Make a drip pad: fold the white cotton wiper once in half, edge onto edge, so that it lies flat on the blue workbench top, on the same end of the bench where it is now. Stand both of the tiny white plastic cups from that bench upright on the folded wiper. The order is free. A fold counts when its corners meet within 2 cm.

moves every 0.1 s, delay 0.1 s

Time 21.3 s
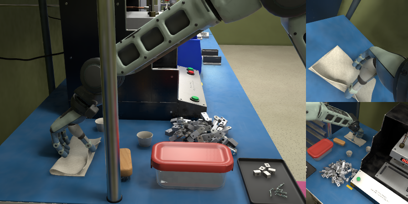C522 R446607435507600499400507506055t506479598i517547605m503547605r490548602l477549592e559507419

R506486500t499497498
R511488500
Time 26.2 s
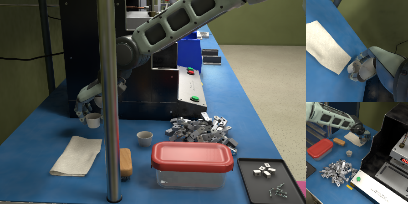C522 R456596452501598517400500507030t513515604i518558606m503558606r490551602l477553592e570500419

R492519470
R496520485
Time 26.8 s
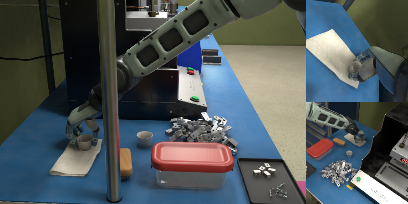C522 R453605444501598517400500507030t513515604i518558606m503558606r490551602l477553592e565503414

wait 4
R501499501
hold
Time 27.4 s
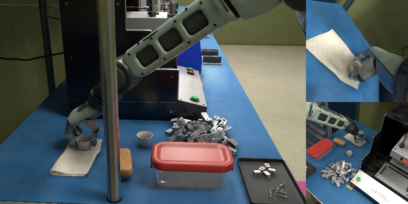C522 R453605444501598517400500507030t513515604i518558606m503558606r490551602l477553592e565503414

hold
hold
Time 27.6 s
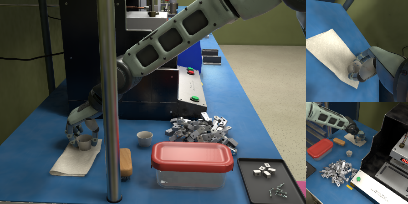C522 R453605445501598517400500507030t513515604i518558606m503558606r490551602l477553592e565503414

Rt500503500i500498500m500499500
Rt501500500i500499500m500499500
Rt500498500i500502500m500502500r500502500l500502500
Rt500497500i500503500m500503500r500503500l500503500
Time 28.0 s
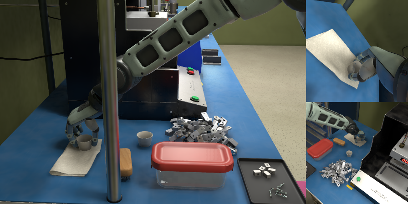C522 R453605445501598517400500507032t513514604i518559606m503558606r490552602l477553592e565503414

Rt500497500i500504500m500505500r500505500l500505500
Rt500493500i500510500m500510500r500512500l500511500
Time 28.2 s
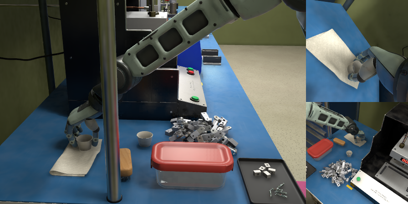C522 R453605445501598517400500507036t513512604i518561606m503561606r490554602l477556592e565503414

Rt500486500i500516499m500516499r500518501l500521499
Rt500486500i500517499m500517499r500522500l499520498
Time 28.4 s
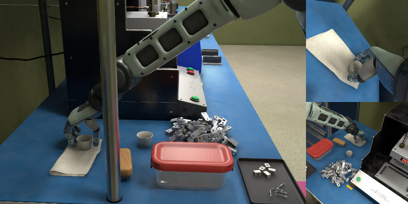C522 R453605445501598517400500507051t513506605i518569606m503570606r490564603l477567592e565503414

Rt500491500r500517499l501512498
Rt500497500
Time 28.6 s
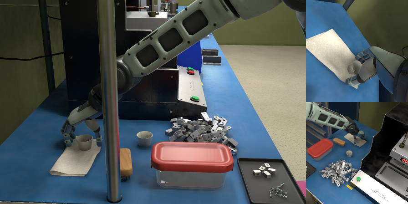C522 R453605445501598517400500507069t513498605i518579605m503580605r490578603l476578590e565503414

Rl501502499
Rr500501500l500503499
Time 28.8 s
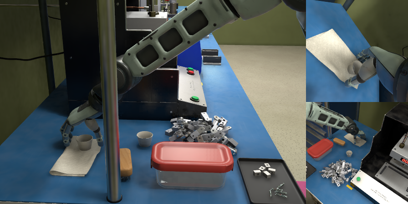C522 R453605445501598517400500507071t513497605i518581605m503581605r490581602l477580590e565503414

hold
hold
R501493500
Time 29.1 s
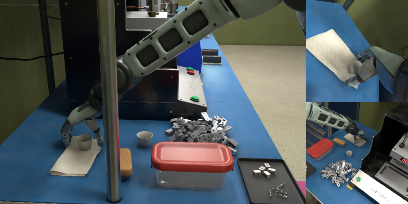C522 R453605445501598517400500507071t512497605i518581605m503581605r490581602l477582589e565503414

R501484500
R506476500499499500500
